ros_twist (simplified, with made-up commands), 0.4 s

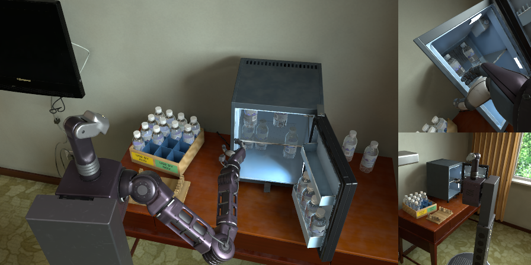R 426 -422 317, 87 47 -13, 48 -87 9, 41, tips 12 12 104, 20 66 105, 5 67 105, -8 34 55, -18 33 50. Base. Camera -762 -452 1425, 75 10 -66, 10 -99 -3

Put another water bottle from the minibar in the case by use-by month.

twist: {linear: {x: -0.011, y: -0.169, z: 0.050}, angular: {x: 0.21, y: -0.03, z: -0.14}}
gripper: {position: 0.041}
thumb: {thumb_x: 0.000, thumb_y: 0.000, thumb_z: 0.000}
index: {index_x: 0.000, index_y: 0.000, index_z: 0.000}
middle: {middle_x: 0.000, middle_y: 0.000, middle_z: 0.000}
ring: {ring_x: 0.000, ring_y: 0.000, ring_z: 0.000}
little: {little_x: 0.000, little_y: 0.000, little_z: 0.000}
cmd_vel: {linear: {x: 0.000, y: 0.000}, angular: {z: 0.000}}
